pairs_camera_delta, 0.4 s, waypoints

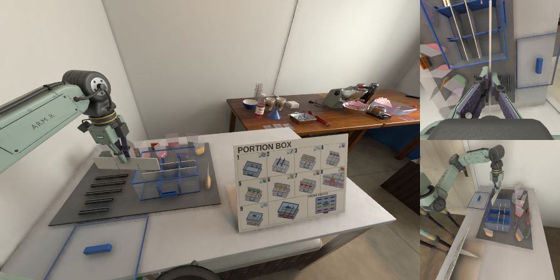R -302 63 491, -1 80 60, -2 60 -80, 2. Base. Camera 543, 0 -80 -60

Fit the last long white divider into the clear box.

position x=+133 y=+1 z=+19 rotation rx=+0.0 ry=+4.2 rz=+2.5 grip=-2 | base forward=+0 left=+0 turn_left=+0.0
